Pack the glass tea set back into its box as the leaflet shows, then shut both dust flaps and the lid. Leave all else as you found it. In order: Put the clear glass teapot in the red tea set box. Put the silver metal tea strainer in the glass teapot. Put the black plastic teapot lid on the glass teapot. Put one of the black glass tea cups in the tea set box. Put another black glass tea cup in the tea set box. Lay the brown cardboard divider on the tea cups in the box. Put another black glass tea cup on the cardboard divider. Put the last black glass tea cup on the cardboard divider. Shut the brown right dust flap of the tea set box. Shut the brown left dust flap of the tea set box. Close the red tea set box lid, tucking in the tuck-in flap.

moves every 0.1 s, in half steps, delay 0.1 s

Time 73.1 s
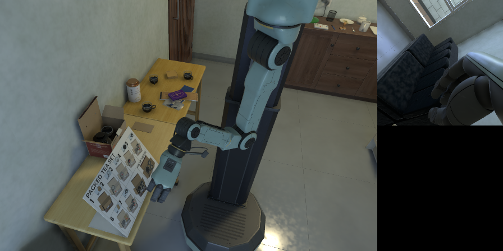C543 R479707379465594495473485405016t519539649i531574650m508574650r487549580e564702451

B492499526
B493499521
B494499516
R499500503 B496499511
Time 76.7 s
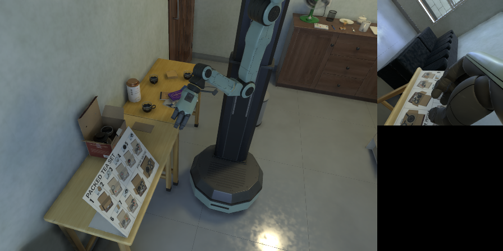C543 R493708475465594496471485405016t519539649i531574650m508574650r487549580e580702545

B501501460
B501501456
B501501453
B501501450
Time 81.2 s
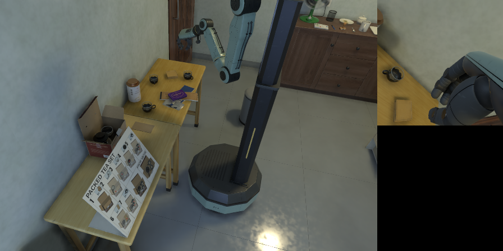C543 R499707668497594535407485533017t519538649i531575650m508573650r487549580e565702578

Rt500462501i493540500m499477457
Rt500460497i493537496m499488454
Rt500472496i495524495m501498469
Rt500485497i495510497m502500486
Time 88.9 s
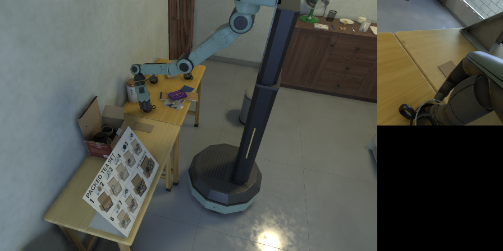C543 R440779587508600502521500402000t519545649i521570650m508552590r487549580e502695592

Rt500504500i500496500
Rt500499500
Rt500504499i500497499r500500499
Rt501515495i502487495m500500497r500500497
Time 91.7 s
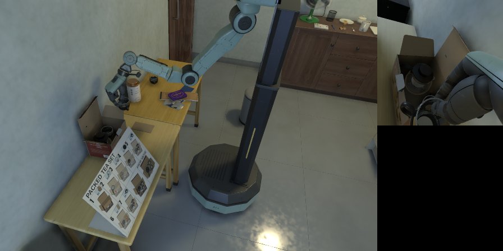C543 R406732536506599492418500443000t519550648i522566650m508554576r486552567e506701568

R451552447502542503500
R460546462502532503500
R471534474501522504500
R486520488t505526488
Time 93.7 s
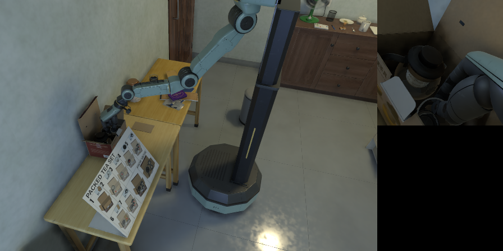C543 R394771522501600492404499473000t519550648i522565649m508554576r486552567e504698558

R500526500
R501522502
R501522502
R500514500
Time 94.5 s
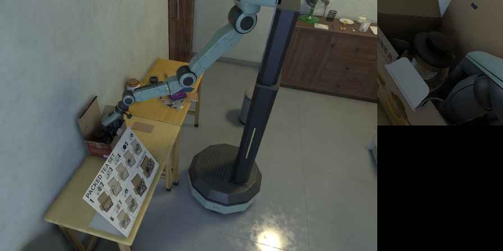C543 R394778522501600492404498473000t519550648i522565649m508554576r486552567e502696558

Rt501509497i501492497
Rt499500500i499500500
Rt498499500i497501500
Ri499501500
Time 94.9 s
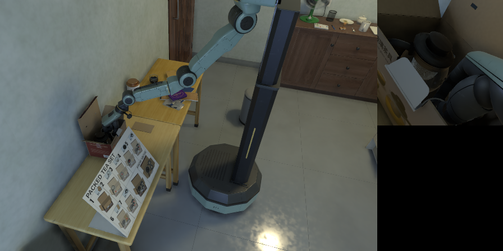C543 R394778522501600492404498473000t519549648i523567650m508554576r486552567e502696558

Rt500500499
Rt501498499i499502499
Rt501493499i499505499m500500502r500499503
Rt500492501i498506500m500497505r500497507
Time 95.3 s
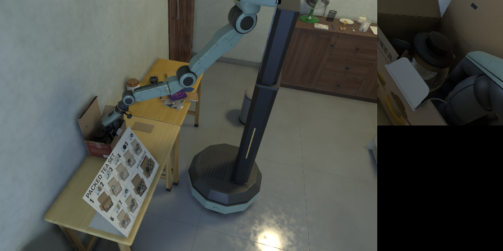C543 R394778522501600492404498473000t519547648i522569649m508554576r486551567e502696558

Rt500494501i499504501m500500506r500497508
Ri500500501m500500504r500498507
Rm500500508r500500506
hold
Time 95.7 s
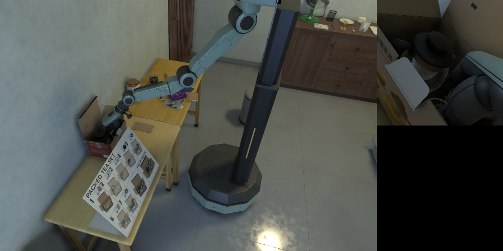C543 R394778522501600492404498473004t519540648i521573650m508553582r487548576e502696558

Rm500500506
hold
R500496500
R500474500
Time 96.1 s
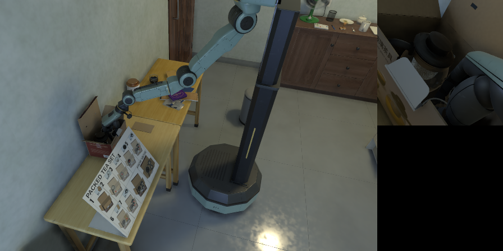C543 R394778522501600492404498473003t520540648i521572650m508552589r487549579e502696558

R500446500
R500426500
R500418500
R500416500
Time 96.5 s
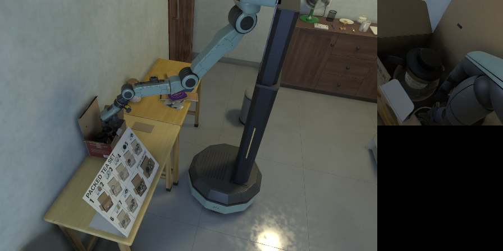C543 R394765522500600492404498473003t519540648i521572650m508552590r487549579e505699558

R502418499
R506426491500496497500
R509442478502490499500
R503476443506478501500
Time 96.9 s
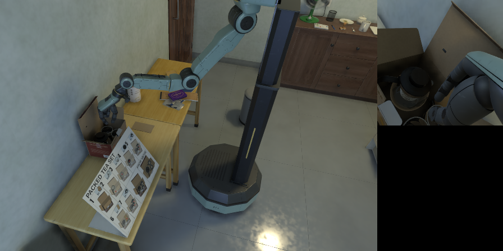C543 R395748521501600492404498471003t519540648i521572650m508552590r487549579e506700558

R492510409510468500500
R481520407510468500500
R473514426506472501500
R472512446504478502500
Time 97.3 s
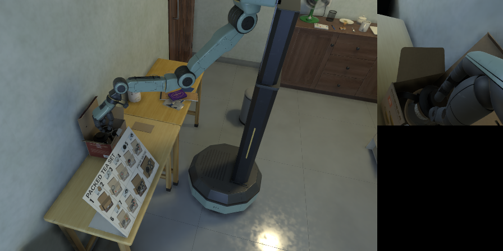C543 R393750503501600499413501451003t520540648i521572650m508552590r487549579e499692551

R477520469502486503500
R485530486
R491538494
R497534500
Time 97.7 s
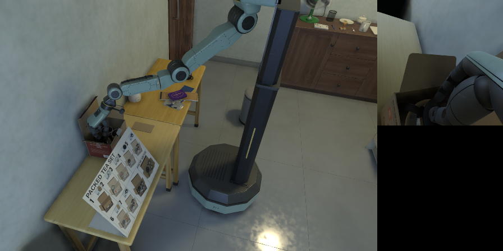C543 R388755497501600501418501443003t520540648i521572650m508552590r487549579e490681546

hold
hold
R501500502
hold
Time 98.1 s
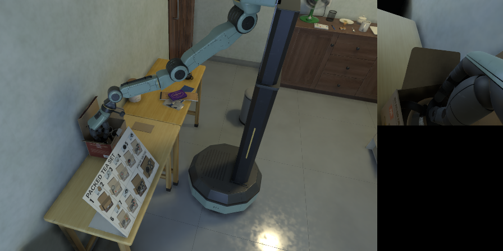C543 R388758497500600500418500443003t520540648i521572650m508552590r487549579e489679545

hold
R497500502
R494502505
R494502505
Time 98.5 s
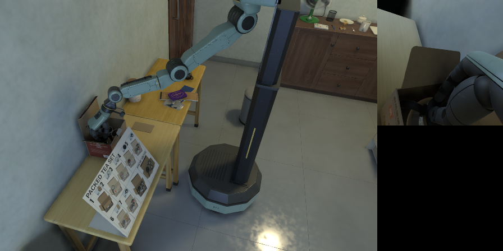C543 R388758498500600500418500443003t520540648i521572650m508552590r487549579e489678545

R496502505
R498500504
R498498504
R498500504
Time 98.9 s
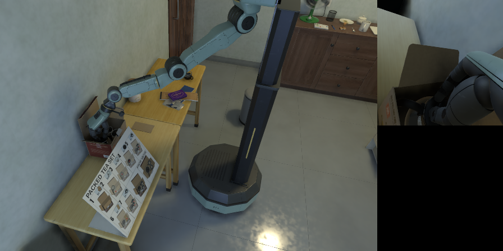C543 R387759498500600500418500443003t520540648i521572650m508552590r487549579e487676546

hold
R498500501
hold
R502496496
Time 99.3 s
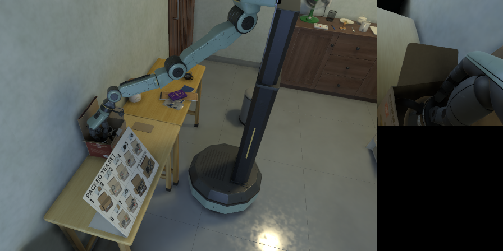C543 R387759499500600500418500443003t520540648i521572650m508552590r487549579e487676546

R505494494
R505490494
R504484495
R505476496
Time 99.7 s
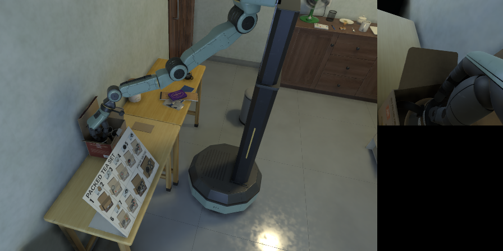C543 R387757498500600500417500444003t520540648i521572650m508552590r487549579e488678546

R503470498
R500468497
R500474497
R502484499
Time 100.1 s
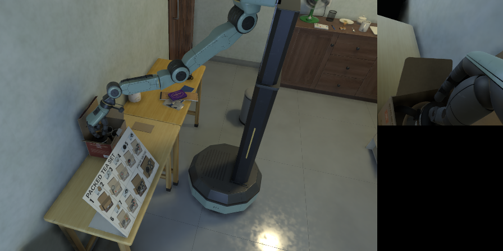C543 R388751497500600500417500444003t520540648i521572650m508552590r487549579e491681546

hold
hold
hold
R519496516500492500500t500496500i499504500
R541492535500486500500t500493500i499507500
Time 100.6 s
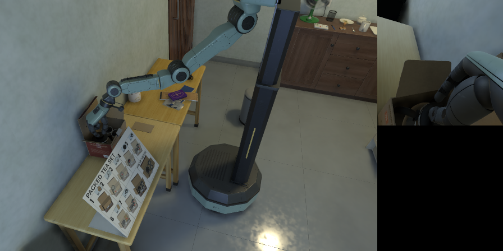C543 R388749497500600500417500444003t520540648i521572650m508552590r487549579e491681546

R556494548500482500500t500490500i499510500
R563494558499478498500t500489500i499511500
R569498563499476498500t500489500i499511500
R578500572500472497500t500489500i499511500
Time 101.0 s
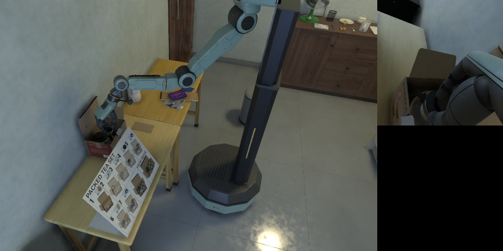C543 R399748507499600500426499433018t519530649i520582650m508553590r487549579e501695554

R588504579500468497500t500489500i499511500
R592508584500468497500t500489500i500511500
R593512586500468497500
R592514584500468497500
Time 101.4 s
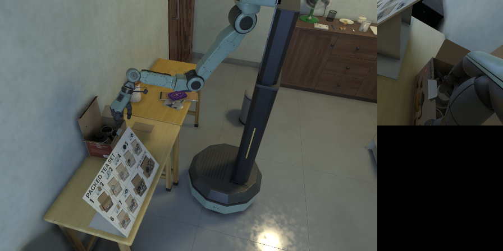C543 R417748524498600500443499418039t519516649i519597650m508553590r487549579e515707564

R589518581502468496500
R583518573502470496500
R572516564499474496500
R554512550499480496500
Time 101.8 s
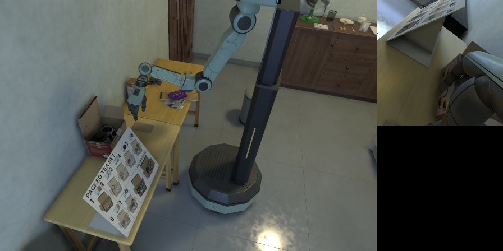C543 R437751541498600500464499407045t519512649i520600650m508553590r487549579e528714572

R537508533502486496500
R519506516
hold
hold
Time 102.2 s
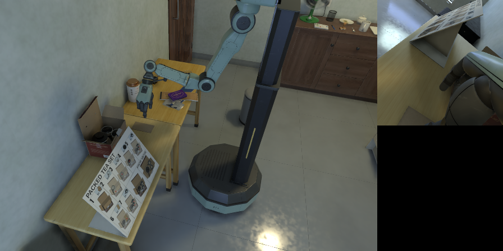C543 R446753549499600500474500404045t519512649i520600650m508553590r487549579e532716575

hold
hold
R500510500e498512501
R500526500e500528500
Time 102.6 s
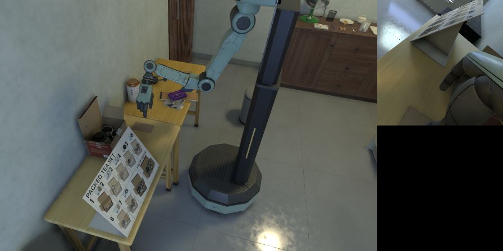C543 R446753549500600500474500404045t519512649i520600650m508553590r487549579e532716575

R500540500e500538500
R498550501e503540500
R500548500e503540500
R500540500e500540500
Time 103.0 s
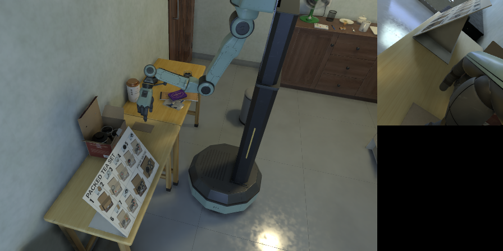C543 R445762549500600500474500404045t519512649i520600650m508553590r487549579e532723575

R500536500e500540500
R500538500e500540500
R500532500e500540500
R501518502e498530501
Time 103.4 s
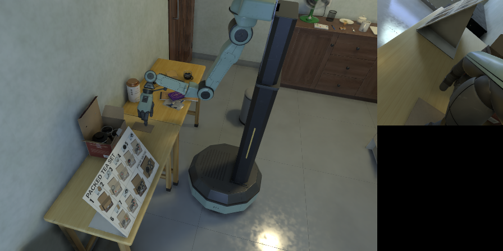C543 R445771549500600500474500404045t519512649i520600650m508553590r487549579e532732575

hold
R500500500
hold
hold
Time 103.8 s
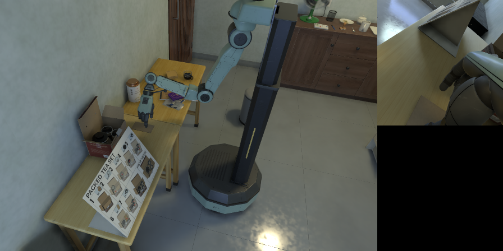C543 R445773550500600500474500404045t519512649i520600650m508553590r487549579e532736575

R500504500
R500520500
R501538502
R503546500
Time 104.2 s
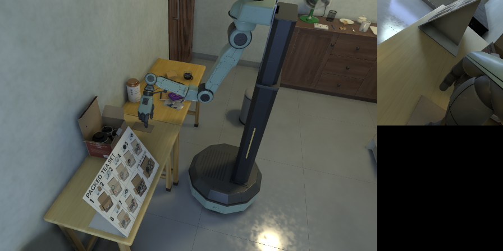C543 R445775549500600500474500404045t519512649i520600650m508553590r487549579e532736575

R500546500498500501500
R500538500
R501528502
R501516502
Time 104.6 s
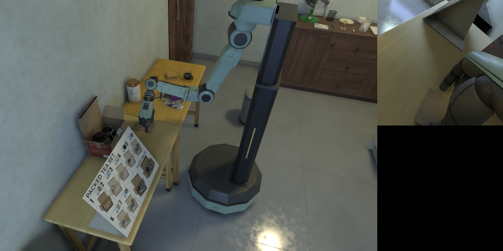C543 R446785550500600500474500403045t519512649i520600650m508553590r487549579e534736575

hold
R502502499
Rt500504500i500499499
Rt500507500i500496500
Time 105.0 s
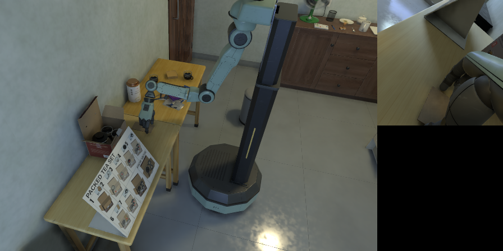C543 R446786550500600500474500404045t519512649i520600650m508553590r487549579e534737575

Ri500495500
Ri500495500
Rt500504500i500495500
Ri500495500
Rt500504500i500495500
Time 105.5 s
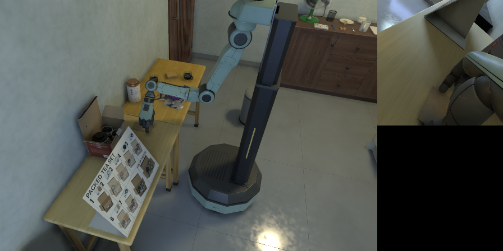C543 R446786550500600500474500404037t519518649i519595650m508553590r487549579e534737575

Ri500495500
Rt500504500i500495500
Ri500495500
Rt501504500i501495500
Rt501504500i501494500
Rt500504500i500499500
Rt500505500
hold
Rt500505500
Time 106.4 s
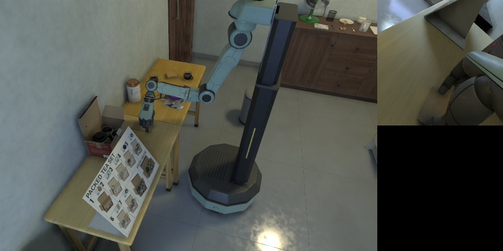C543 R446786550500600500474500404029t519523649i519591650m508552590r487549579e534737575

hold
Rt500501500
Rt501508499i501491499m500500499r500500499
Rt501516497i502484497m500499496r500500496
Rt502522495i503477495
Rm500500496r500500496
Rm500500496r500500497
